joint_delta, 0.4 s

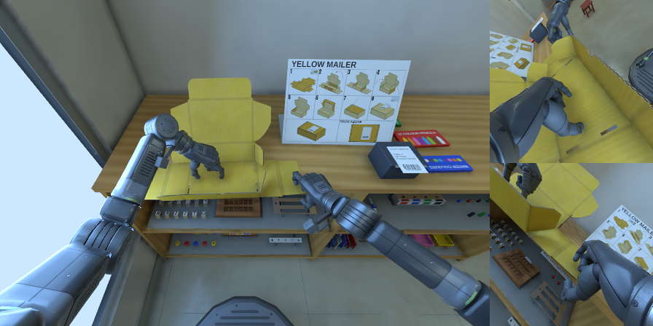R joints 13 48 -38 118 9 -37 41, 456 -174 3, 39 16 -91, 84 34 42, 26, tips 16 18 108, 16 75 108, 6 43 73, -10 40 66, -21 39 59. L joints 43 14 -21 74 61 -95 -67, 511 118 17, 1 0 -100, 0 100 0, 42, tips 15 -8 124, 15 -86 125, 6 -44 73, -9 -40 65, -21 -40 58. Torso joints 303. Base. Head 0 47. Camera 85 -2 571, 66 0 -75, 0 -100 0

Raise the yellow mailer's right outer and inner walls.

R559479485455527513481501t500499499i500501500m500500500r500500501l500500501 L493500499493498505493505t500504500i501497500m500500500r500500500l500500500 B500500500
